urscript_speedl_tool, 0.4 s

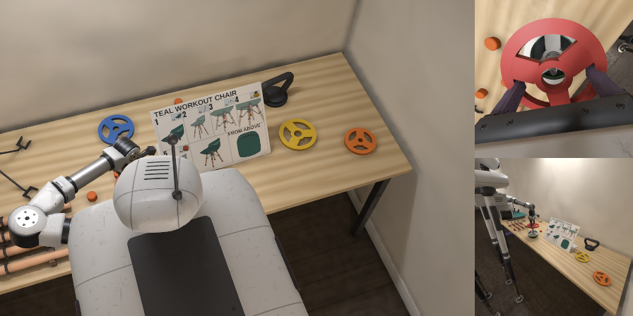R -305 1501 838, 0 100 0, 86 0 -52, 102. Base. Camera 2395, 2 84 54, 100 -2 0

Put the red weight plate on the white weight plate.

speedl(in_tool([-0.016, -0.006, 0.094, 0.00, 0.00, 0.00]), a=5)
rq_move(0)
set_base([0.000, 0.000, 0.000])
